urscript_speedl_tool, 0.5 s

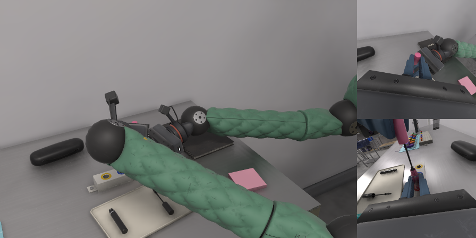R -117 598 812, -79 26 -56, -58 0 82, 14. L -116 494 805, 13 41 90, 99 0 -14, 14. Camera 649, 0 50 87, 100 0 0

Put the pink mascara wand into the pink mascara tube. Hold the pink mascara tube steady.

speedl(in_tool([0.000, 0.000, 0.000, 0.00, 0.00, 0.00]), a=5) # right
rq_move(233) # right
speedl(in_tool([-0.021, 0.000, 0.010, 0.00, 0.00, 0.00]), a=5) # left
rq_move(233) # left
